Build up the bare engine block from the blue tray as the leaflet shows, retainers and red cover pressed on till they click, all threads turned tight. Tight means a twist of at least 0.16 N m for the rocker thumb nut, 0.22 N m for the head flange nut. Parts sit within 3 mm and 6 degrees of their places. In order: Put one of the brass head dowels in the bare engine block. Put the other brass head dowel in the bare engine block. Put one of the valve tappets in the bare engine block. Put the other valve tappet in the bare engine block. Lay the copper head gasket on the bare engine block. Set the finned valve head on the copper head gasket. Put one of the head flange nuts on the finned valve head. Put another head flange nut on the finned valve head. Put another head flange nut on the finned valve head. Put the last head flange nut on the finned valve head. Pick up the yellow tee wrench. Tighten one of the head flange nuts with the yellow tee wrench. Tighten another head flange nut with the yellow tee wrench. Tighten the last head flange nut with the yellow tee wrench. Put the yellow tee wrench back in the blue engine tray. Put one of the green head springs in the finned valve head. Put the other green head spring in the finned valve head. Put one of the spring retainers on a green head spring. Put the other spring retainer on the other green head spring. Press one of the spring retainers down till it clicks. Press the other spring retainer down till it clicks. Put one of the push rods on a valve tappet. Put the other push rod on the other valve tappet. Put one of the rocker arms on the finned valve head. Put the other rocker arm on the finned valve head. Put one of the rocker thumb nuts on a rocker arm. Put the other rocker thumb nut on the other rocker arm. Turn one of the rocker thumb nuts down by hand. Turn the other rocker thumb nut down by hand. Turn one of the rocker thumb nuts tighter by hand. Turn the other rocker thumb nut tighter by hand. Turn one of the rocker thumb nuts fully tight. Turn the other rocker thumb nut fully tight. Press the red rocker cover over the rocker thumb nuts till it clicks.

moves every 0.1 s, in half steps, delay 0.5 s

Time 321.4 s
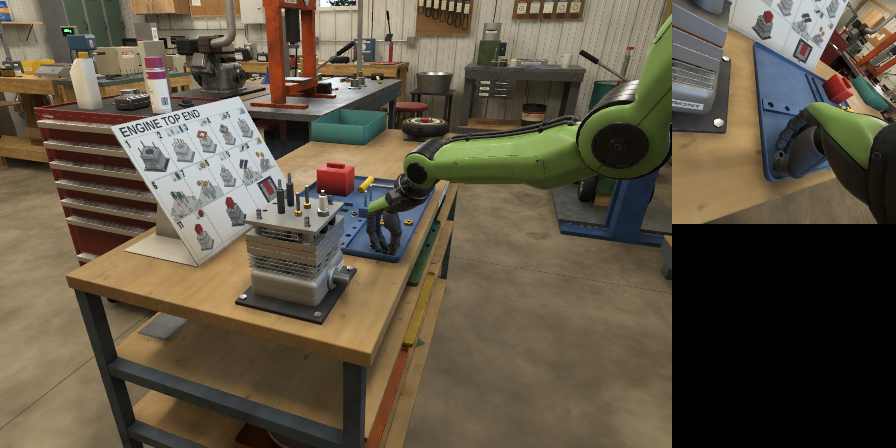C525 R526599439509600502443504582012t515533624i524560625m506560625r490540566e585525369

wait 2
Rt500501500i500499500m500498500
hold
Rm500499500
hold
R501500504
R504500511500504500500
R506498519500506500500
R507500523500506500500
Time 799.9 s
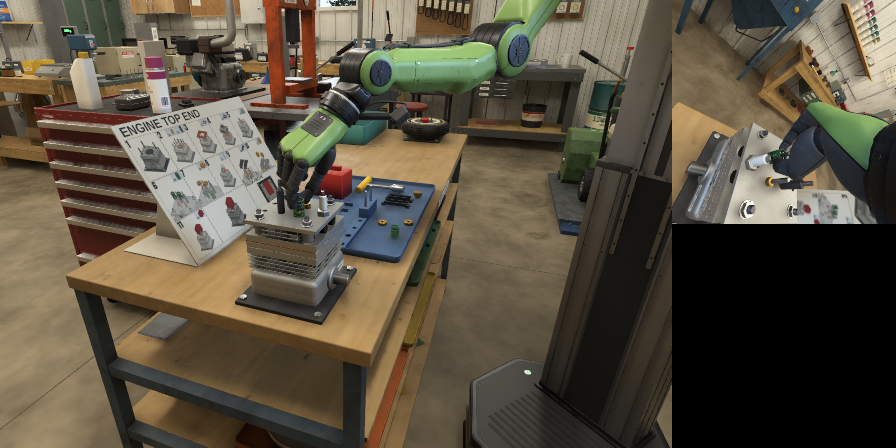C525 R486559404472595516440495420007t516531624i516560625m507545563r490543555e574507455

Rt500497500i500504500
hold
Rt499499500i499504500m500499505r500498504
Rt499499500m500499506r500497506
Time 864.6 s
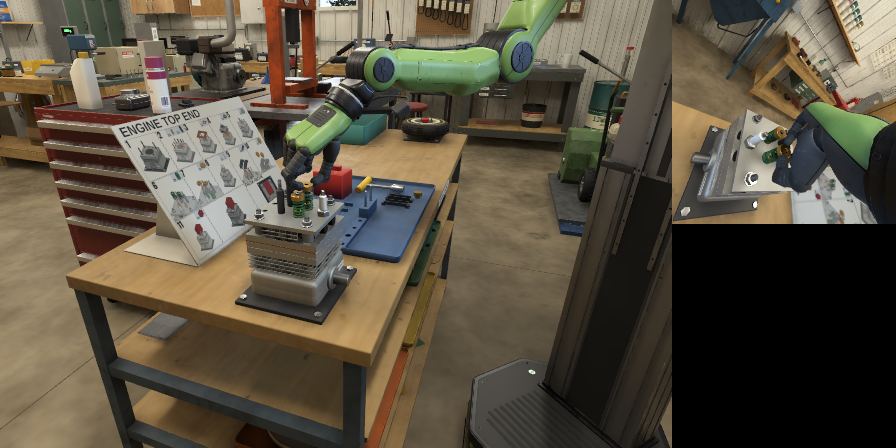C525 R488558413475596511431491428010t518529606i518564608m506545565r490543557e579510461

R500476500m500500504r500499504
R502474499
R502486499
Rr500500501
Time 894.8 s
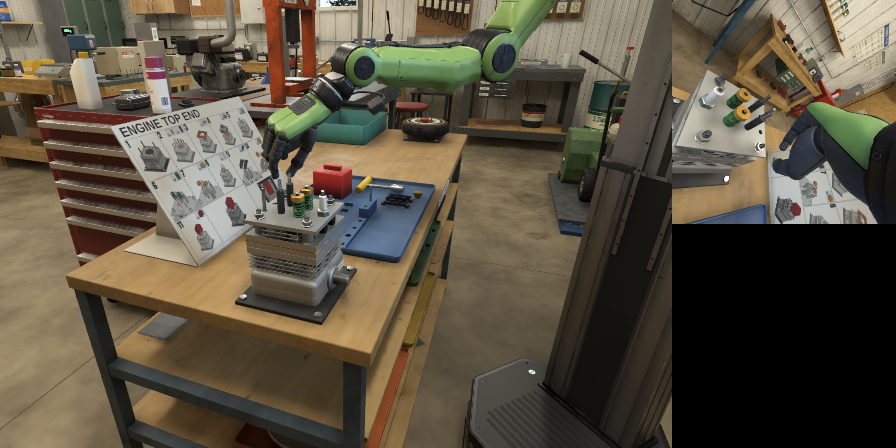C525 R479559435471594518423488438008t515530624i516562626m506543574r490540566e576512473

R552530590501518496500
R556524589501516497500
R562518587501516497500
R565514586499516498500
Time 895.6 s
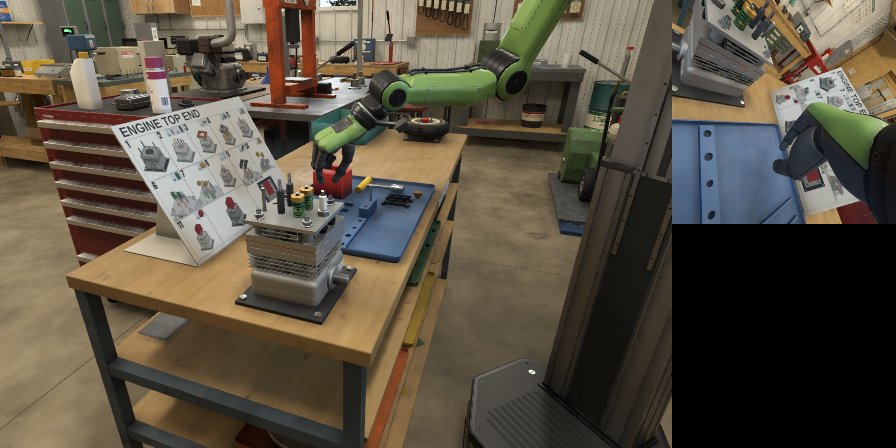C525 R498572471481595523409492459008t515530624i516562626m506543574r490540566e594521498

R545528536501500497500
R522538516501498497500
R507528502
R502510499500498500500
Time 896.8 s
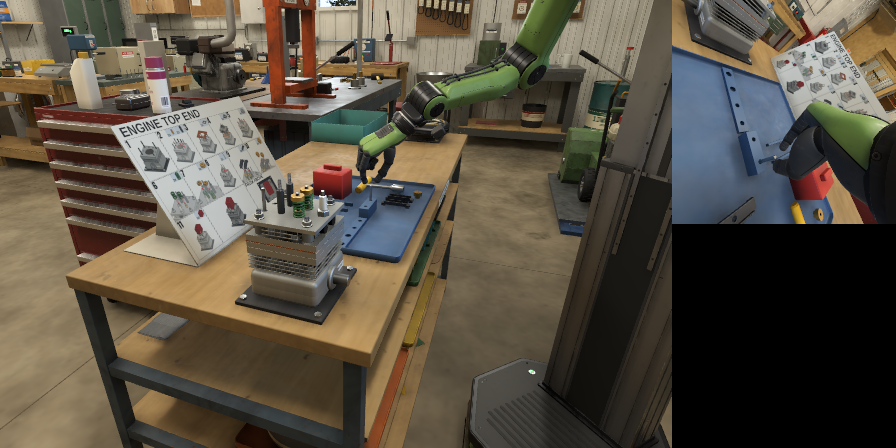C525 R522581495486596524405494468008t515530624i516562626m506543574r490540566e615518524

R499522498
R500518500500498500500
R500512500
hold
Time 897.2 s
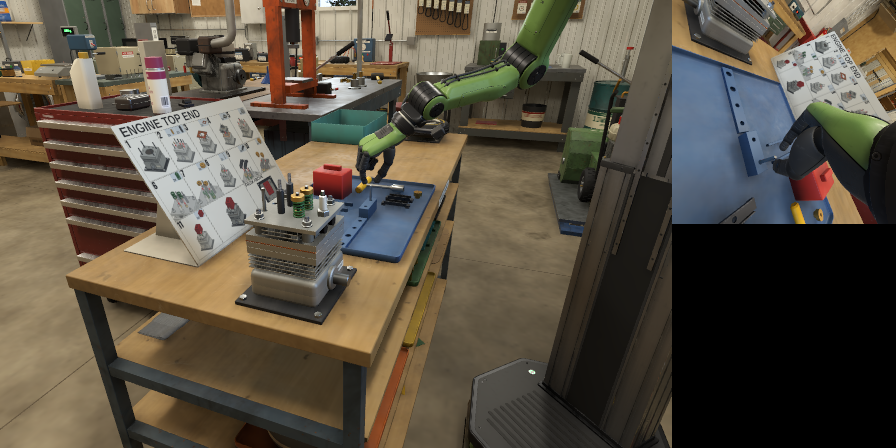C525 R521581495486596524405494468008t515530624i516562626m506543574r490540566e615518524

hold
hold
Rt500505500i500494500
hold
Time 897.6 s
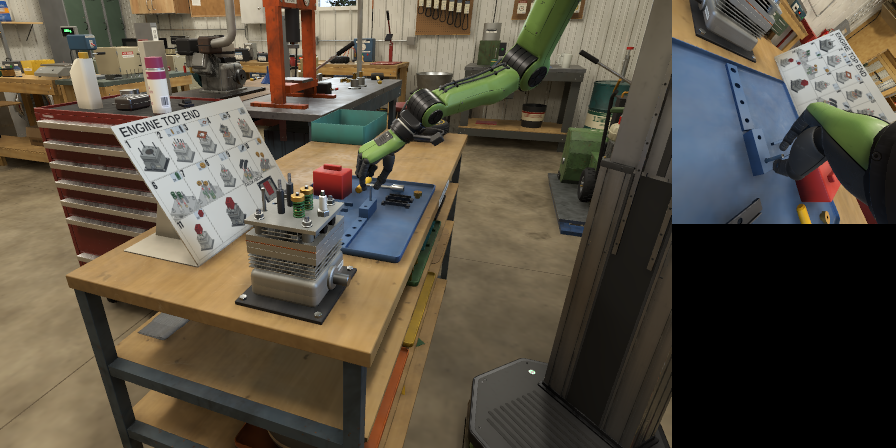C525 R521586495486596524406494467008t515530624i516562626m506543574r490540566e615519522

Rt500505500i500494500
Rt500504500
Rt500503499i501495498
Rt500502500i500499499
Rt500503499i501495499
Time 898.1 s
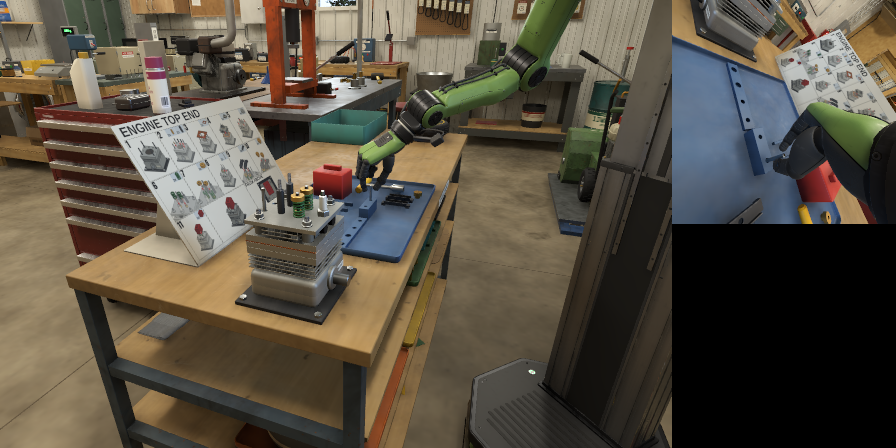C525 R521586495486596524406494467002t515534624i516558626m506543574r490540566e615519522

Rt501508498i501492498m500500497r500500497
Rt501508497i502491497
Rt501507498m501500497r500500497
Rt501505498i501494498m501500497r500500497
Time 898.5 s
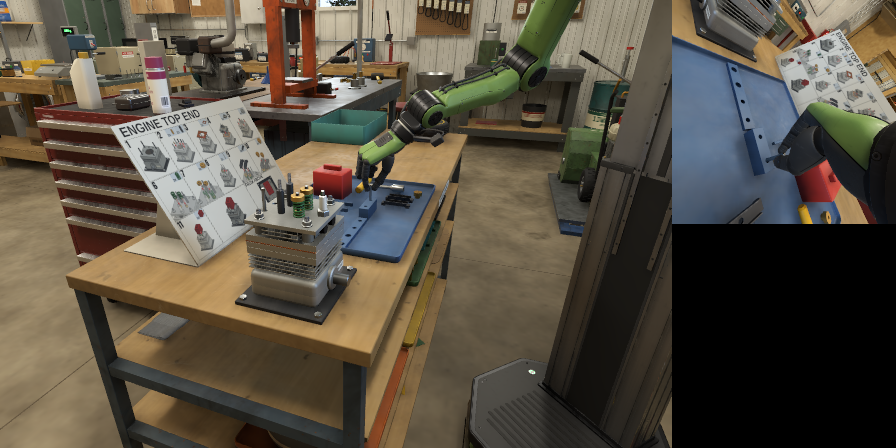C525 R521586495486596524406494467000t515536624i516555625m506543574r490540566e615519522

Rt501507498m500500497
Rm500500497r500500497
Rm500500497
Rt501505498r500501498
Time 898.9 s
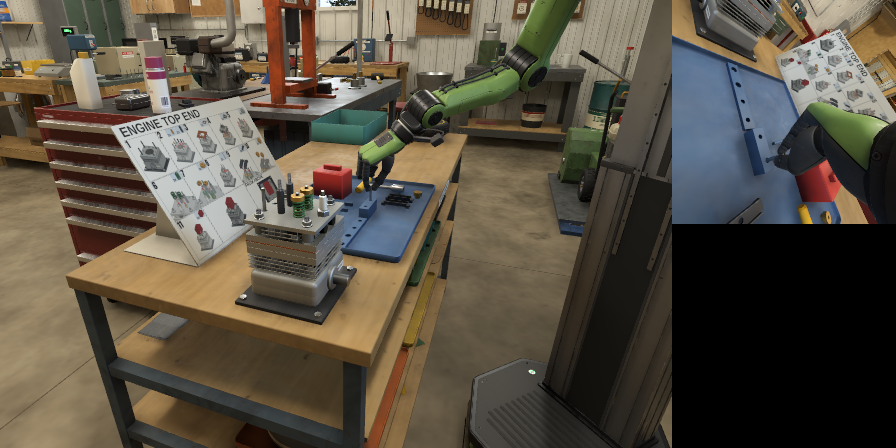C525 R521586495486596524406494467000t515537624i517553625m506543571r490540563e615519522

R500494500t501504499i501495499m500501498
R500488500m500501500
R500476500500502500500
R500462500500504500500t500504499i500496498m500500501r500500501
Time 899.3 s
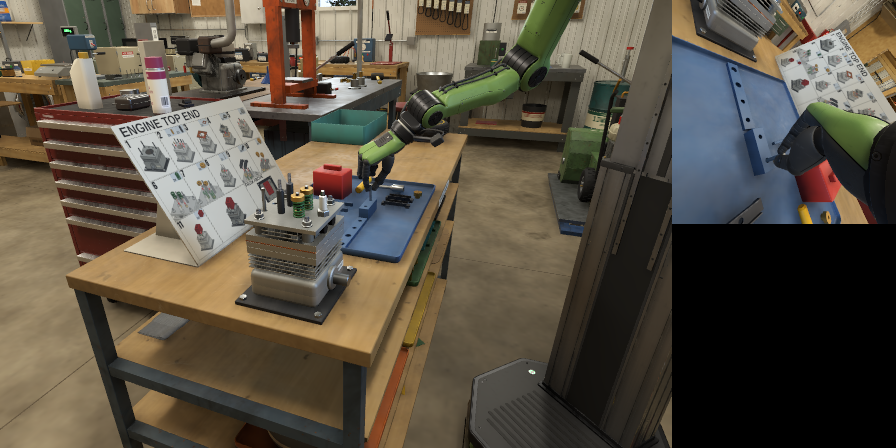C525 R521586495486596524406494467000t515537624i517554625m507543567r490540560e615519522

R499454498500506500500i500497499m500500502
R500454500500506500500t500503499i500498499r500500502
R500466500500506500500m500499502r500500502
R500482500t500502499i500498499m500499502r500500502
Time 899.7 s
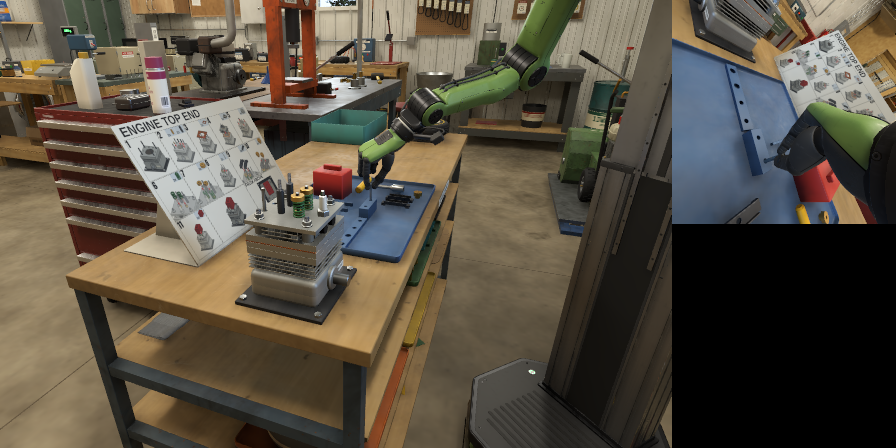C525 R521583495486596524406494467000t516537624i517554626m507544566r490541558e615519523

Rm500500502r500499502
Rt501505499i501496499
Rm500500499r500500499
Rt501504499
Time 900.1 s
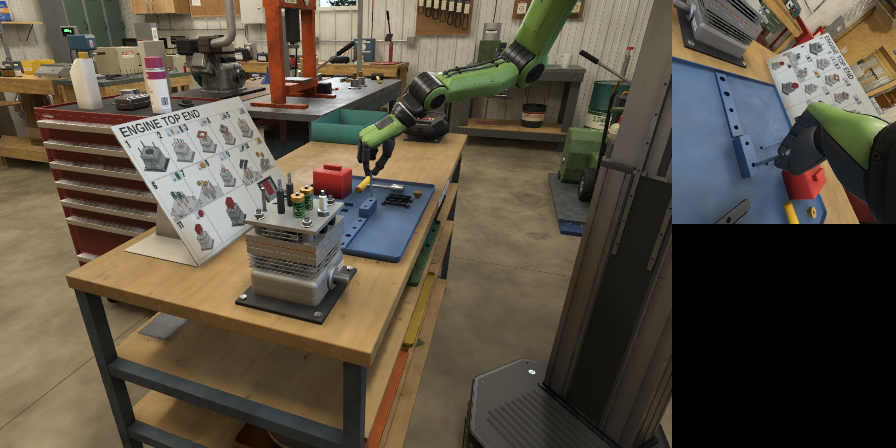C525 R521574495487596524404494471000t515537624i516554626m507544568r490541560e614517527

hold
hold
R492476496502504499500
R482454489502508499500t500503500
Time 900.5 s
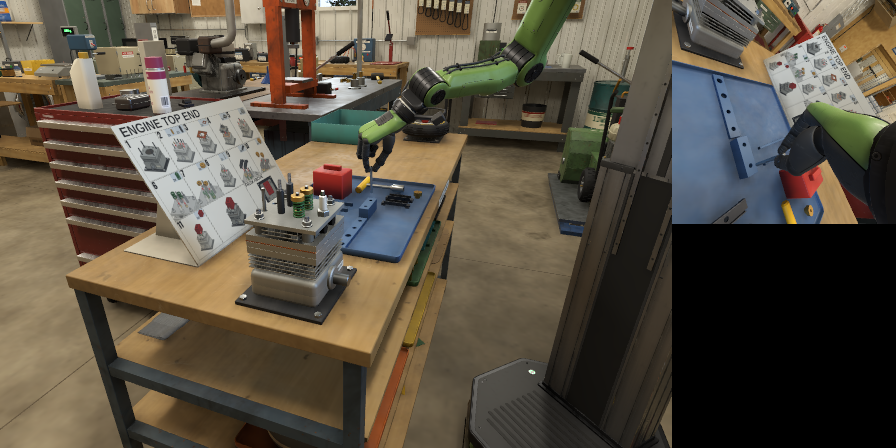C525 R521574495487596524404494472000t515537624i517554626m507544570r490541562e614517527

R459452471500508500500i500497499
R437464453t501502499m500500501r500500501
R426478438499498498500i500498499
R422488428499492498500m500500502r500500502
R429490422497488499500t500502500
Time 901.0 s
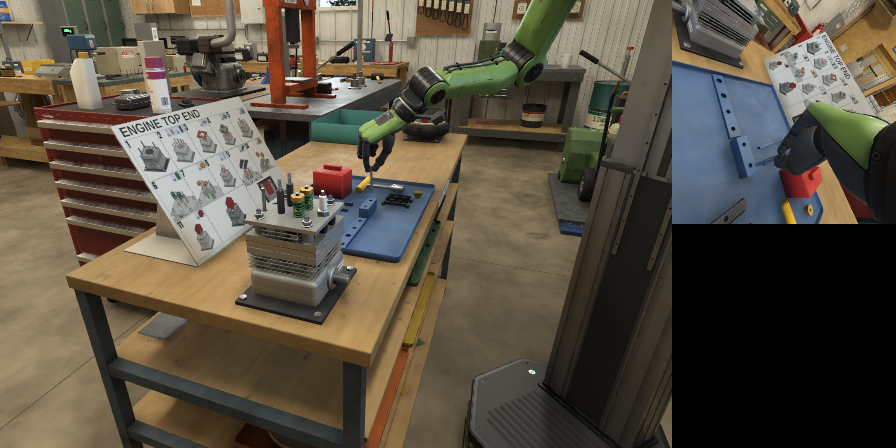C525 R521572495487596525404494473000t516537624i517554626m507544569r490541561e613517527

R435486420496488499500t500505499i501496499
R440480416496486501500t500506499i501495499m500500499r500500499
R444474415498484501500t500506498i501494498m500500497r500500497
R449470411498484501500
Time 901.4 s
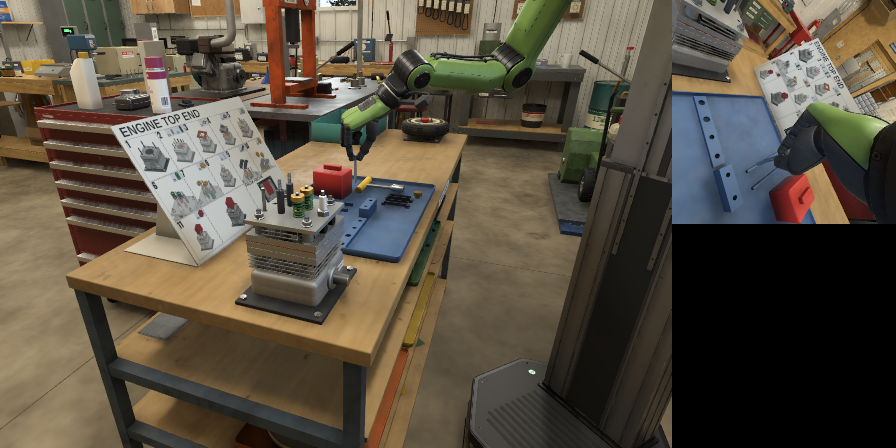C525 R509564486489596525403495475000t516536624i516554626m507543569r490541561e603520516

R452468410498484501500t500504499i500495499
R459464410498482501500t500503499i500497499
R463458409499482503500r500500501
R466454408499482503500t501502499m500500501
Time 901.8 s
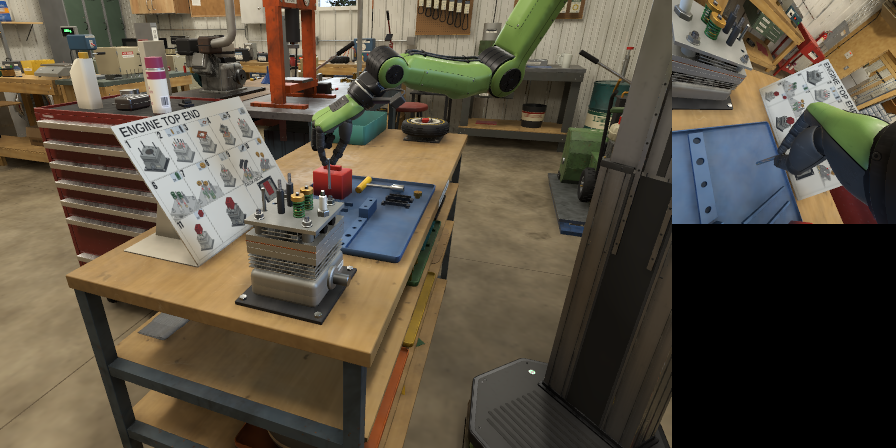C525 R494561469487597522406495467000t516537624i517554626m507543570r490541563e590520498

R469454409499480503500i500498500m500500502r500500502
R473452410499480504500
R476454413499480504500t500505499i501495499
R481474422499482504500t500503499i501496498
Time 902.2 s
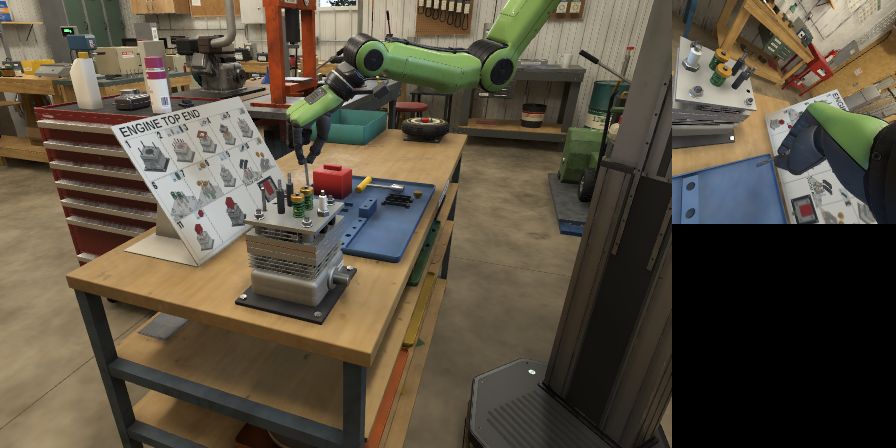C525 R484555450485597519411495455000t515537624i516554626m507543568r490541560e579515482

R488498437501486502500t500503500
R495526464501492502500t500502500i500498499
R499538484m500500501
R503530495t500503499
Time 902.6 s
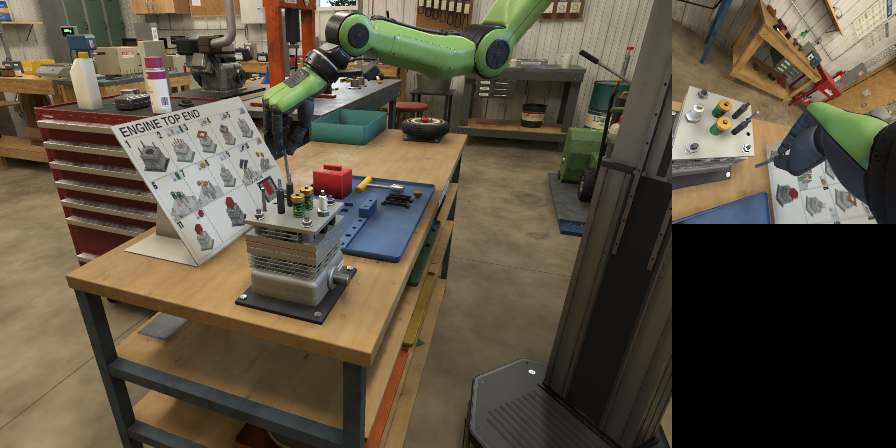C525 R477545431481597516418493443000t516537624i516555626m507543569r490541562e571507469

R501510497500500500500r500500501
R502500499500500500500t500502499
Rm500500501
Rr500500501
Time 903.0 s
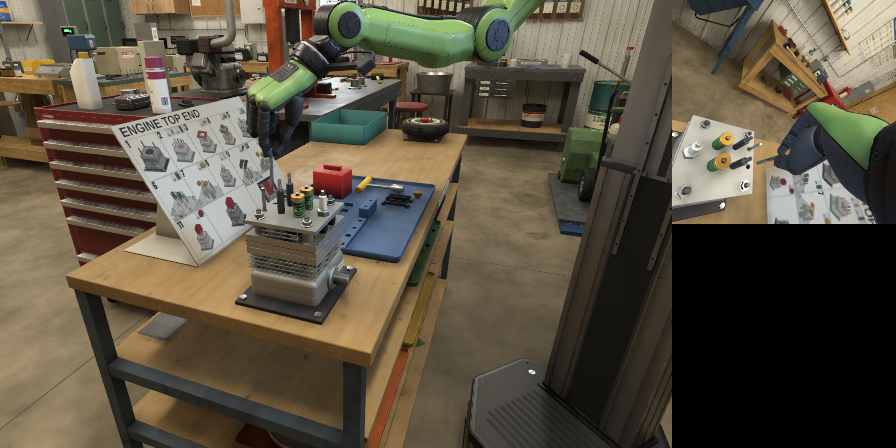C525 R474545417477596514425492434000t516536625i516554626m507543570r490541562e567501461

hold
Rm500500501
Rt500502500
hold
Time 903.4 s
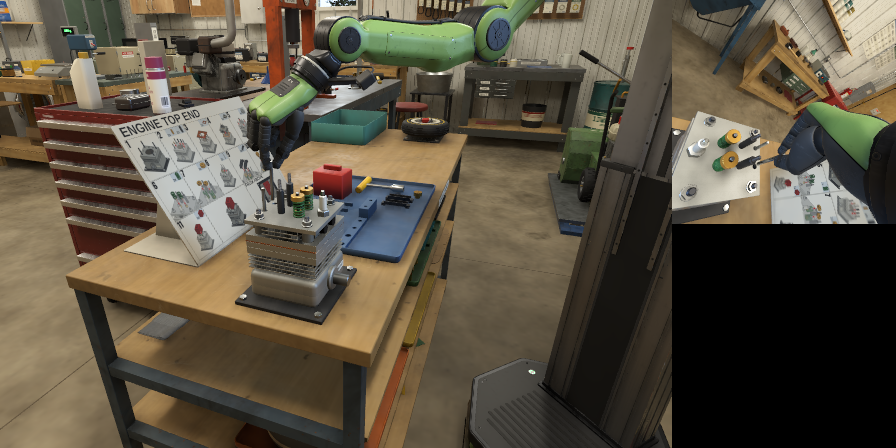C525 R474547417477596513425492434000t516537624i516554626m507543570r490541563e567501461

R501504502
R501510504
R501512504
R499512503
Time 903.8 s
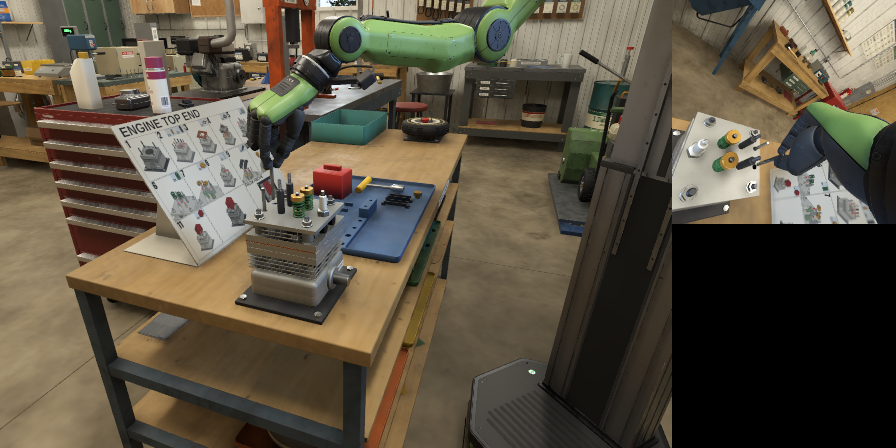C525 R474547417477596513425491434000t516536624i516554626m507543572r490541564e567501461

R498512501
R500510500i500498500
Rr500499501
hold
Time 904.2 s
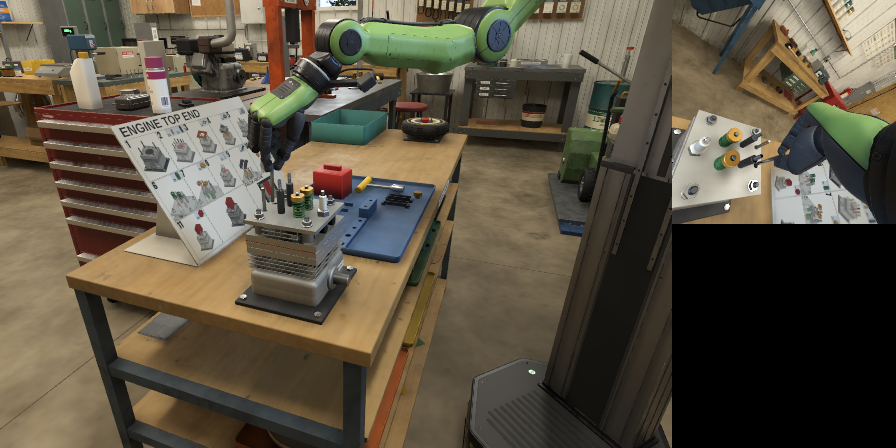C525 R474549417477596514425491434000t516536625i516554626m507543572r490541564e567501461

hold
hold
hold
hold
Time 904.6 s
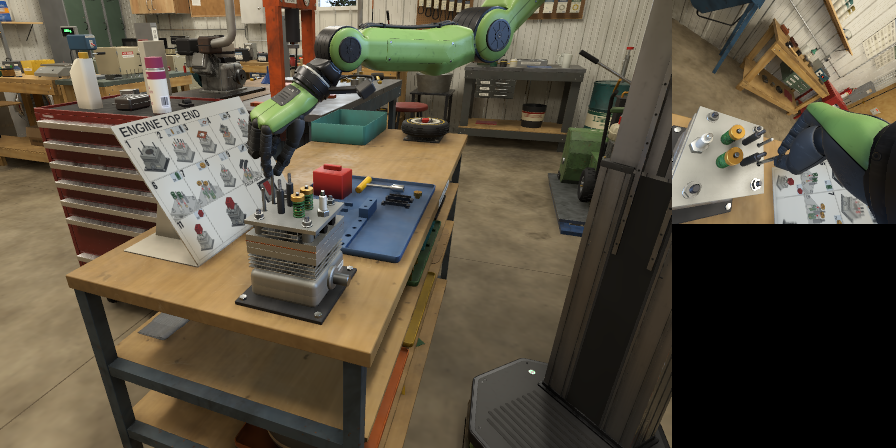C525 R474551418477596514425491434000t516537625i516555626m507543572r490541564e567501461

hold
R500510500
R500522500
R500526500
R500522500
R500512500
hold
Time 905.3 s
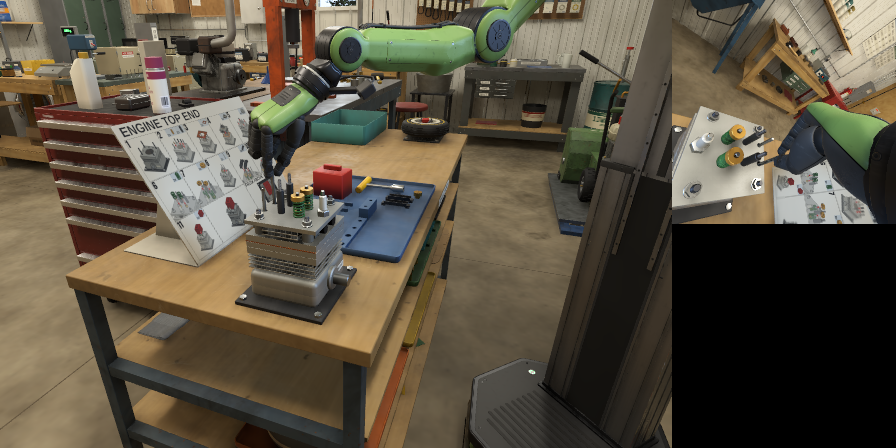C525 R474551418477596514425491434000t516536625i516554626m507543572r490540565e567501461

hold
hold
Rt499501499
Rt500501500i500499500
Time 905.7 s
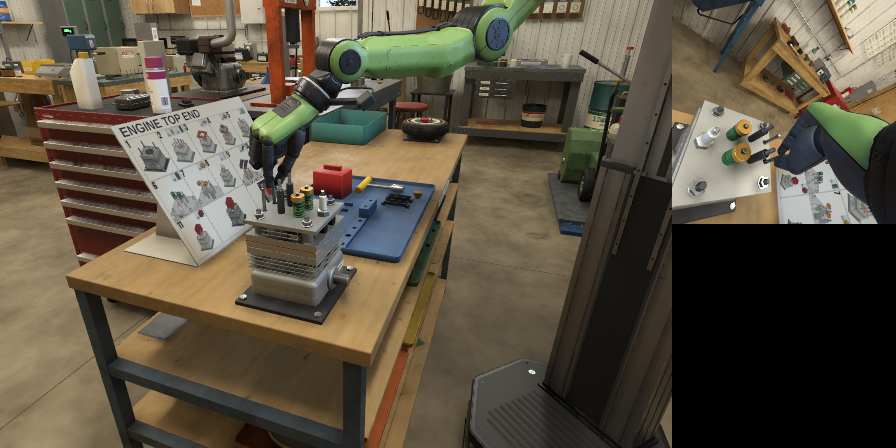C525 R474556418477596514425492434000t516536625i516554626m507543572r490540565e566500461

Rt500499500i500501500
Rt501498500i500502500
Rt500497500i499504500
Rt500496500i499507500
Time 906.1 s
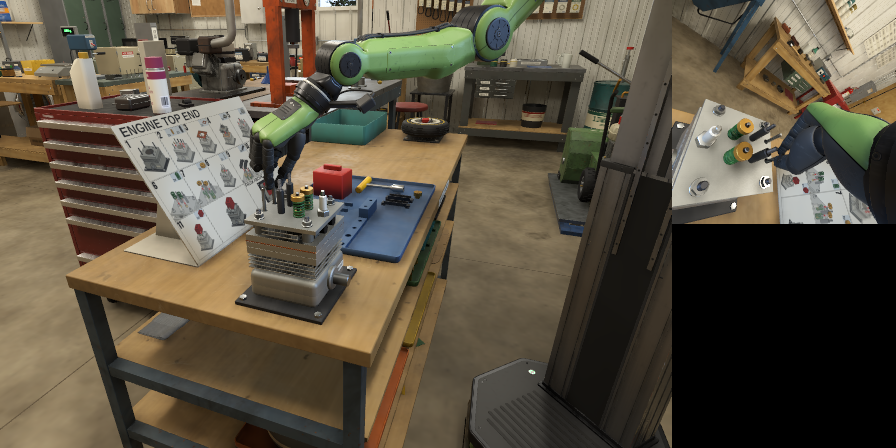C525 R474556418477596514425491434000t515536625i516554626m507543572r490540565e566500461

Rt500494500i498515501m500500501
Rt500497500i499510500r500500501
Rt500501500i500504498m500500502
Rt500502500r500500501
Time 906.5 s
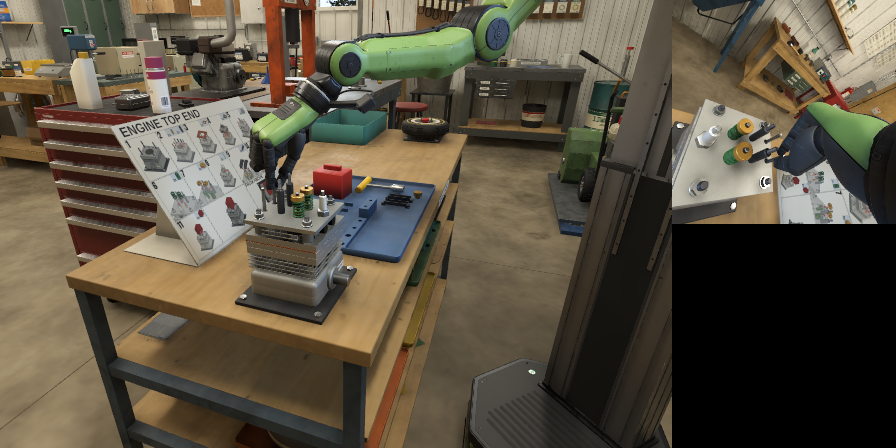C525 R474556418477596514425491434000t516534625i516553626m507543572r490540565e566500461

hold
R500484500
R500464500
R502468499
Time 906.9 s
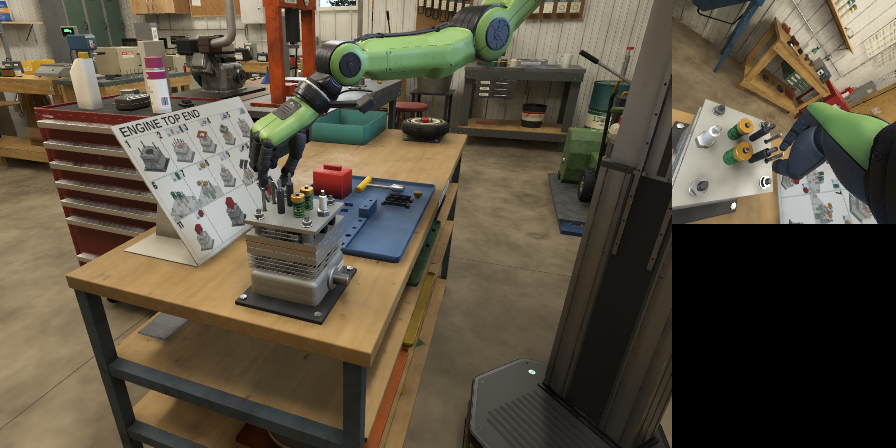C525 R474556418477596514425491434008t515530625i515563626m507543573r490540565e566500461

R502486499
hold
hold
hold
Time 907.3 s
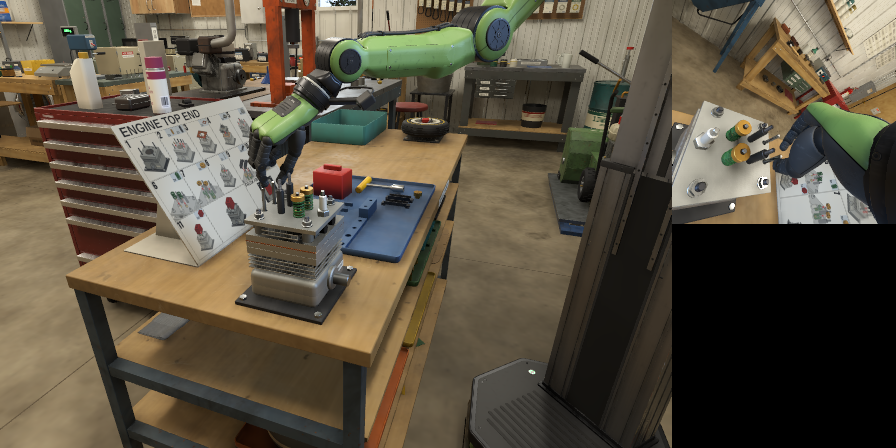C525 R474553418477596513425491434007t515531625i516562625m507543574r490540566e567501461

hold
R500476500
R500454500
R500446500
R501454502500500500500
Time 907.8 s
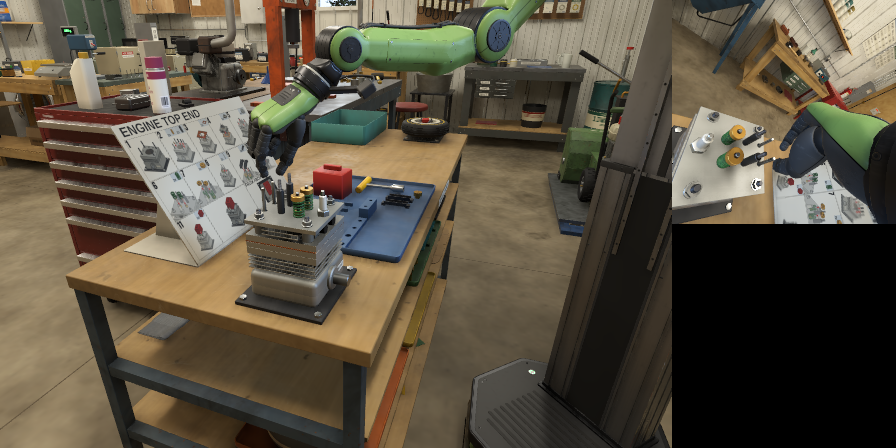C525 R474551418477596514425491434007t515531625i516562625m507543574r490540566e567501461

R500470500
hold
hold
hold
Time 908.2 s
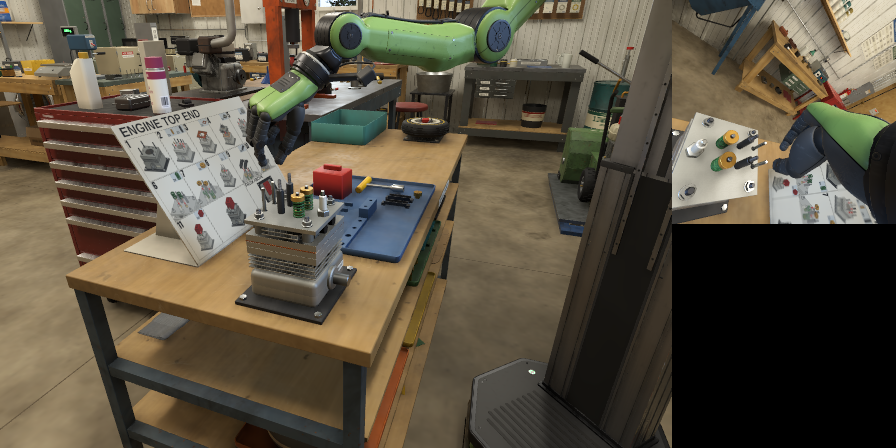C525 R474543418477596514425491434007t515531625i516562625m507543574r490540566e567501461

B500500505
B500500519
B500500535
R501500496 B500500544
B500500539
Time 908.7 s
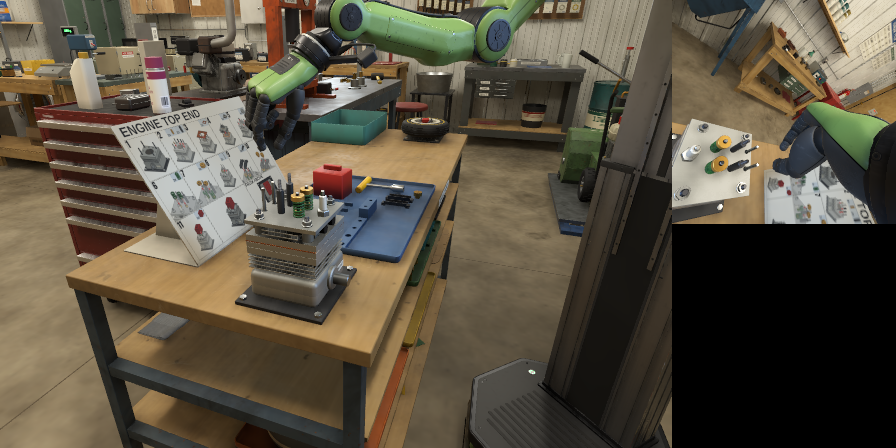C525 R474540418477596513425491434007t515531625i516562625m507543574r490540566e567501461

B500500522
R499500504
hold
R499500504
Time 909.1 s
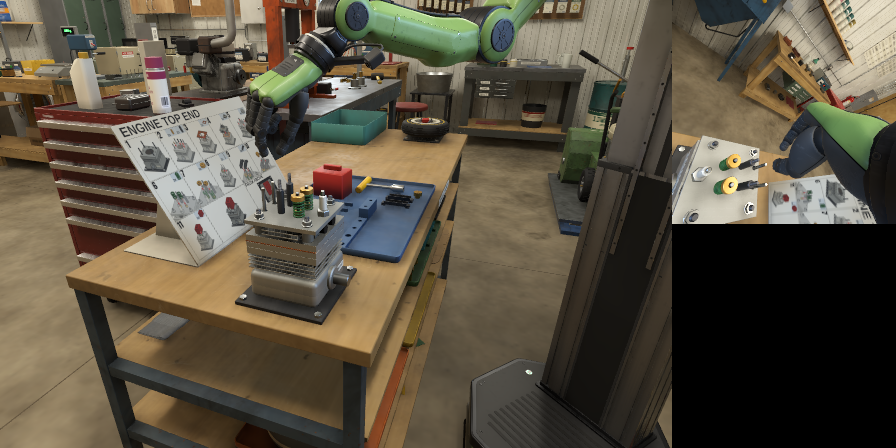C525 R478540402476596511431491428007t515531625i516562625m507543574r490540566e567501453

hold
hold
hold
hold
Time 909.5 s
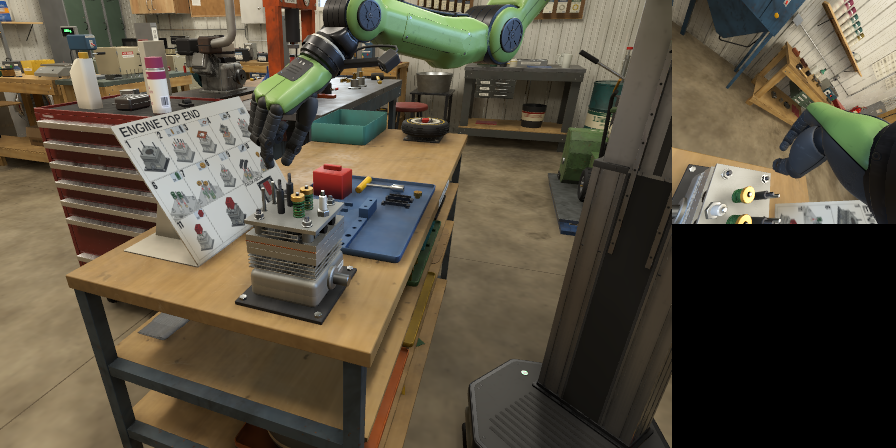C525 R480540395475596511434491425007t515531625i516562625m507543574r490540566e567501449

R499474504t500498500i500502500
R497450509500502500500t500495500i500506500
R495454523501504502500
R496480541503504503500
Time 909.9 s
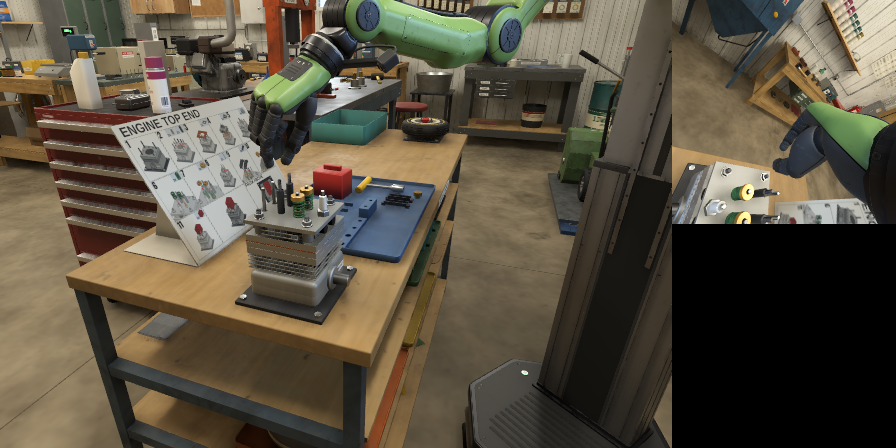C525 R480540395475596511434491426007t515531625i516562625m507543574r490540566e567501450

R497520562506506504500
R497552575506508506500
R499568582507506508500
R502570585507506508500
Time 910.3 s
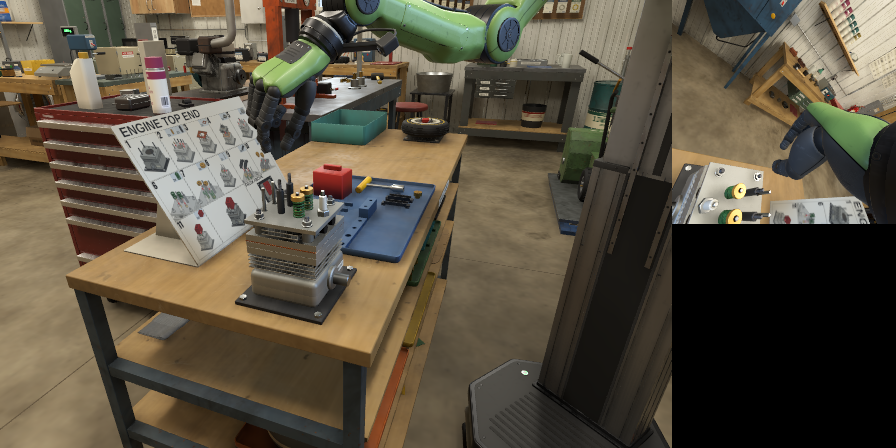C525 R480533397475596511433491426012t515528625i516566625m507543574r490540566e566500450

R506568584507506508500
R509566587509504508500
R512562591509502510500
R517560591509502510500
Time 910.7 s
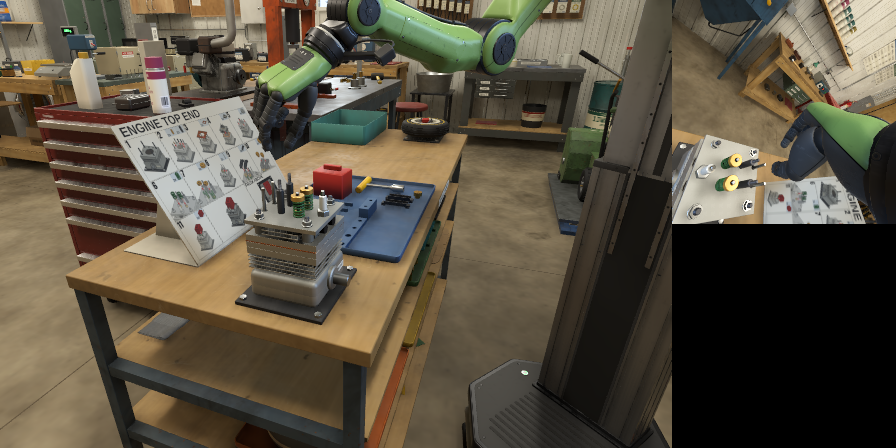C525 R479541413471594516430491429014t515526625i516568625m507543574r490540566e570508461

R521558592509500510500
R523554593509500510500
R528548594512498511500
R532546595512496511500
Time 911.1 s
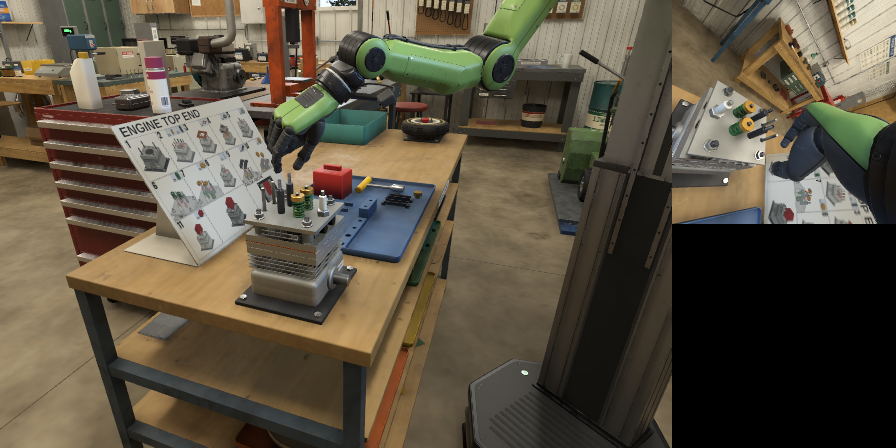C525 R480555431466591523428490431014t515526625i516568625m507543574r490540566e576515474

R539542595512494511500
R543538595512492511500
R547532594514488510500
R553528594513486508500
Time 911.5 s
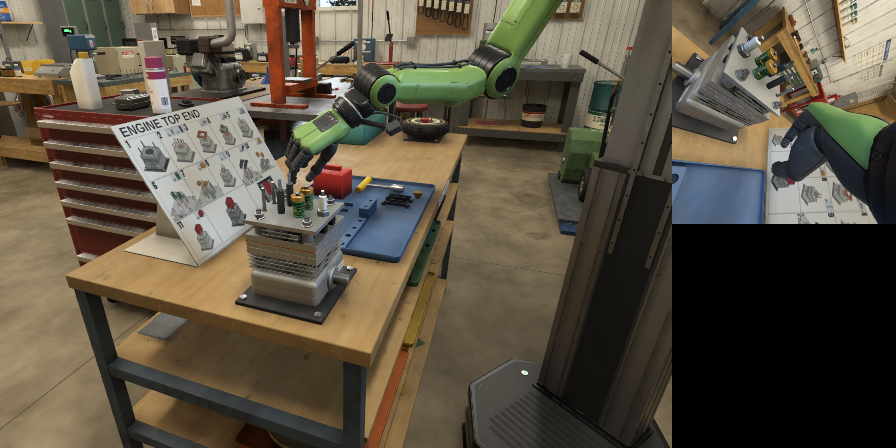C525 R484565449460587529429490431014t515526625i516568625m507543574r490540566e582519486

R560522590513482508500
R567518586511478509500
R576514581511474507500
R583510576509470503500
